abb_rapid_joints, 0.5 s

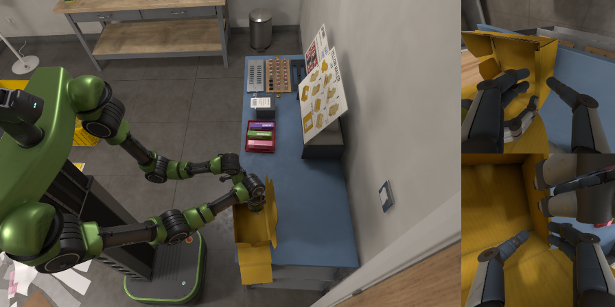R joints -32 38 54 -13 -97 -61, 603 135 884, 2 44 -90, -6 89 44, 28, tips 0 -23 146, 12 22 146, -12 22 146. L joints -3 7 102 -13 -100 -84, 542 162 888, 20 -46 -87, -1 88 -47, 27, tips 0 22 145, 12 -22 146, -12 -21 147. Torso joints 667. Base. Camera 620 -424 2155, -10 54 -83, 100 4 -9
T_ROB_R: MoveAbsJ [-31.8,38.4,53.9,-13.2,-96.8,-61.5], vmax, fine, tool0;
T_ROB_R: g_MoveTo 28.3;
T_ROB_R: Set_thumb [0.0,-23.4,145.8];
T_ROB_R: Set_index [11.5,22.5,146.1];
T_ROB_R: Set_middle [-11.5,21.6,145.9];
T_ROB_L: MoveAbsJ [-2.6,7.0,101.6,-13.1,-100.4,-83.7], vmax, fine, tool0;
T_ROB_L: g_MoveTo 26.5;
T_ROB_L: Set_thumb [0.0,22.2,145.3];
T_ROB_L: Set_index [11.5,-21.6,146.3];
T_ROB_L: Set_middle [-11.5,-21.2,146.6];
Set_torso [667.5];
Set_base [0.0,0.0,0.0];

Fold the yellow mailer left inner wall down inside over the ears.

T_ROB_R: MoveAbsJ [-32.2,38.9,51.0,-14.3,-95.7,-60.5], vmax, fine, tool0;
T_ROB_R: g_MoveTo 13.2;
T_ROB_R: Set_thumb [0.0,-23.3,145.8];
T_ROB_R: Set_index [11.5,10.1,142.9];
T_ROB_R: Set_middle [-11.5,20.6,146.9];
T_ROB_L: MoveAbsJ [1.4,9.7,97.9,-8.5,-104.3,-87.6], vmax, fine, tool0;
T_ROB_L: g_MoveTo 26.7;
T_ROB_L: Set_thumb [0.0,21.9,145.4];
T_ROB_L: Set_index [11.5,-21.7,146.2];
T_ROB_L: Set_middle [-11.5,-21.3,146.6];
Set_torso [666.6];
